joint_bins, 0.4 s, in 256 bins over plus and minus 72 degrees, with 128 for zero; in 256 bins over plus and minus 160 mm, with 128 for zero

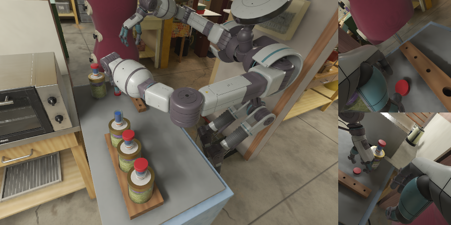R joints 134 79 -87 117 -95 70 -155, 660 -381 257, 0 -1 -100, 96 26 0, 47, tips 22 24 153, 34 91 155, 9 92 155. L joints 112 16 -85 78 97 -57 -27, 784 -175 53, 1 0 -100, -11 99 0, 32, tips 24 -22 136, 24 -94 138, 9 -54 93. Torso joints 398. Camera 783 772 673, -27 -71 -64, -96 27 11

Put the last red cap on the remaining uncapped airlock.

128 128 128 128 128 128 128 101 128 128 128 128 128 128 128 128 128 125 128 128 128 127 130 127 69 128 128 128 128 128 128 128 128 128 128
